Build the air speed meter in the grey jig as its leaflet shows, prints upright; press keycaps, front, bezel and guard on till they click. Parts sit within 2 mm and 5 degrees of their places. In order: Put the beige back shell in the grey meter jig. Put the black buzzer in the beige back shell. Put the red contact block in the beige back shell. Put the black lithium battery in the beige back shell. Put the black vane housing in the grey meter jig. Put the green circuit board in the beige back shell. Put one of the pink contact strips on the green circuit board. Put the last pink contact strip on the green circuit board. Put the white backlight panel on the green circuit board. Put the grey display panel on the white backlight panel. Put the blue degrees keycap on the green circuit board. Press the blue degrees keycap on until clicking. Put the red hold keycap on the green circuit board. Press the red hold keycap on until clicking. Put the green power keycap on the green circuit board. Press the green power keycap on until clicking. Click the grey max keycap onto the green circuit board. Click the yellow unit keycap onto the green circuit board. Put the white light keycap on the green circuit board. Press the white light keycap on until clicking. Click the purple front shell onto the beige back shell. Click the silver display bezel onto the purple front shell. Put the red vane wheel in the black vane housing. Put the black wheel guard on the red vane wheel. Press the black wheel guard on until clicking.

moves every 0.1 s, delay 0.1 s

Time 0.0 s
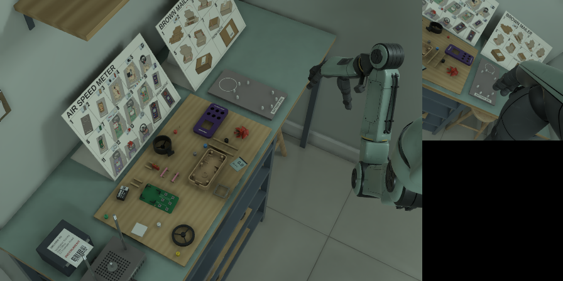C554 R592812519500600500424500565115t519487648i527625649m505626650r484626645e612816444

hold
B504500497
B514500491
B526500482
B537499475
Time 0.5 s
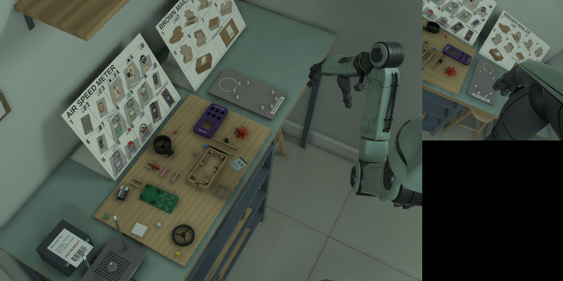C554 R592811521500600500425500566115t519487648i527625649m505626650r484626645e611816445

R498502503 B545499469
B551498466
B552498465
B548499468
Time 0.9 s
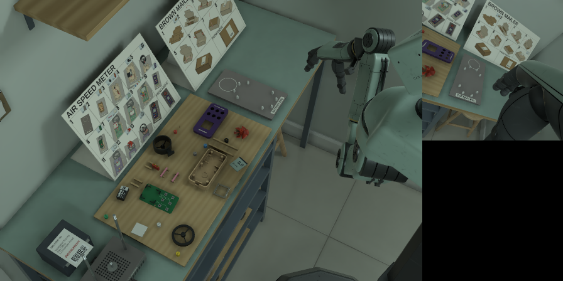C554 R591812537500600500431500573115t519487648i527625649m505626650r484626645e603816459

B542499473
B533499477
B522499485
hold
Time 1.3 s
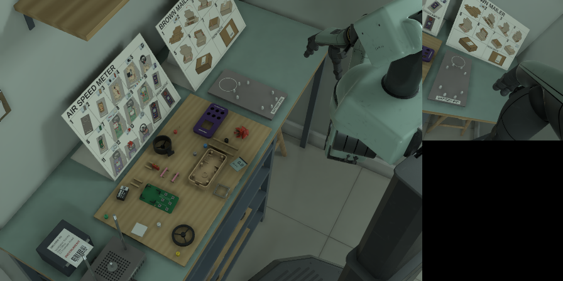C554 R591812552500600500438500579115t519487648i527625649m505626650r484626645e597816474

hold
hold
hold
hold
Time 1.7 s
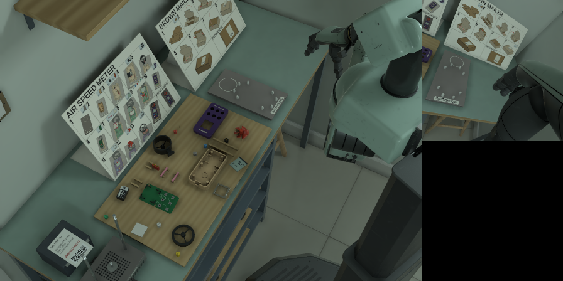C554 R591812553500600500439500579115t519487648i527625649m505626650r484626645e596816475

hold
hold
R500499499
hold
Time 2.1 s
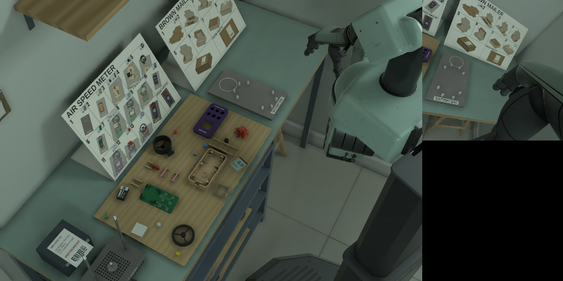C554 R591812554500600500439500579115t519487648i527625649m505626650r484626645e596816475

hold
R492503495t500502501i500498501m500498500r500498500
R482507488500499500500t500505501i500495501m500495500r500495500
R472511482500498500500t500508501i500492501m500492500r500492500
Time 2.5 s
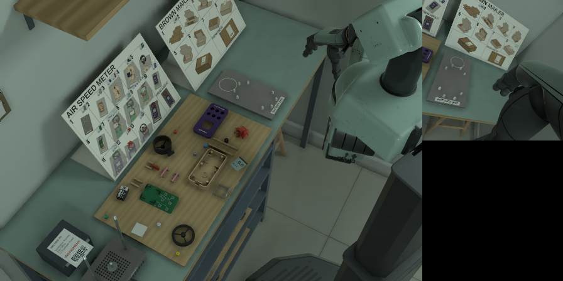C554 R590812553500600500439500579115t519488648i527624649m505625650r484626645e595817474

R464514477500497500500t500507500i500495500m500490500r500490500
R458517474500497500500t500505500i500496500m500495500r500495500
R455519472500496500500t500504500i500496500m500496500r500496500
R454520470500496500500t500504501i500499500m500499500
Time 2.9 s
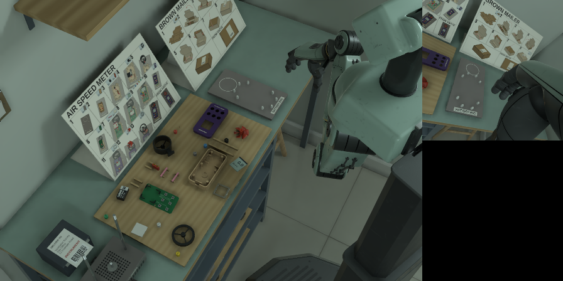C554 R572820542500600500435500576099t520497649i527616650m505615650r484615645e587823464

R453520469500496501500t500514501i500494501m500495500
R453520470499496501500t500501500i500499500m500499500
R454521471499496501500t500505500i500497500m500498500
R454522471500496501500t500493499i500501499m500501500
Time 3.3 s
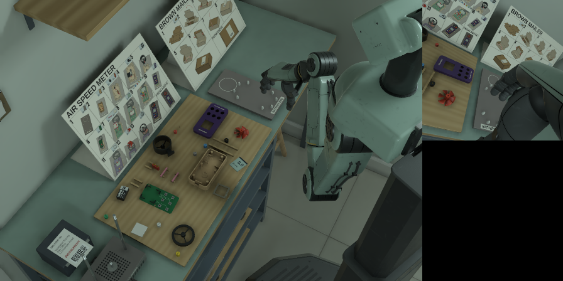C554 R551829528501600500431501572088t520505649i527612651m505612650r484613645e580828448

R454522471500495501500
R455523471500495501500
R455524471500495501500i500501500
R455525471500494501500
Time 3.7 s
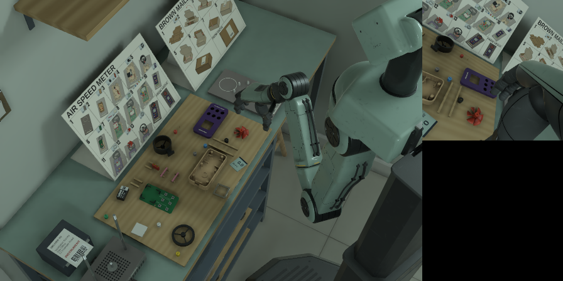C554 R531839515501600500426501567093t520500649i527612650m505612650r484613645e578830434

R455526472500493501500
R456528473500493501500
R459529474500493502500
R464528477500493502500
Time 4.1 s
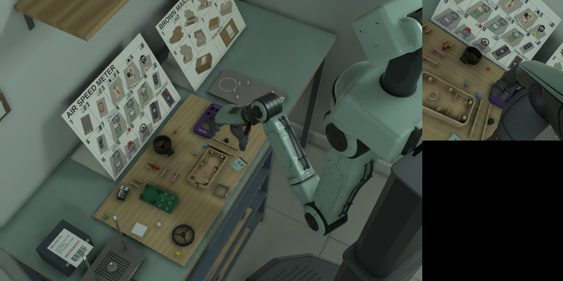C554 R511851503501600500419501559094t520499649i527613650m505612650r484613645e580831425

R471526482500493501500
R480521488500494501500
R489515493500495502500
R495508498
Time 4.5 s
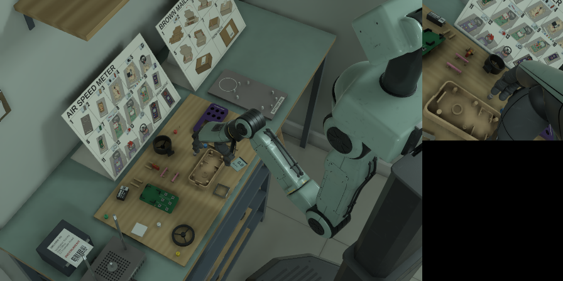C554 R500861496501600500414501551094t520499649i527613650m505612650r484613645e582831423

hold
R500500500
hold
hold
R499503499
